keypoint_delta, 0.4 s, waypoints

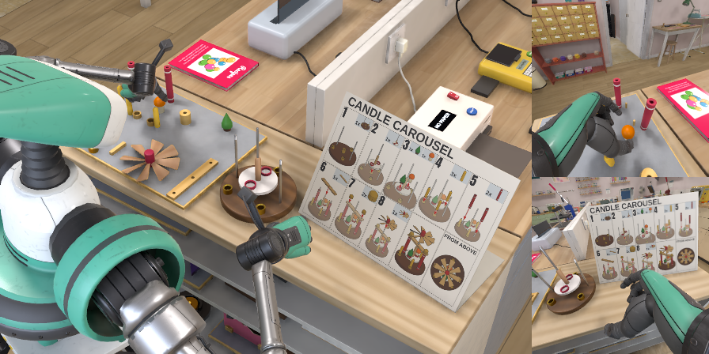R 19 1154 1093, -27 74 61, 91 -1 42, 51, tips 15 1 124, 15 92 126, 6 44 74, -10 40 66, -21 39 60. L -293 1198 1625, 34 84 43, 79 0 -61, 34, tips 15 -13 125, 15 -80 126, 7 -44 74, -10 -40 66, -21 -40 59. Base. Camera 1277, 0 68 74, 100 1 0

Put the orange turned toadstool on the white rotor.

R500500500504500502495500498t500500500i500500500m500500500r500500499l501500500 L503518503496499504509499496t500495500i500505500m500500500r500500499l499500500 B500500500
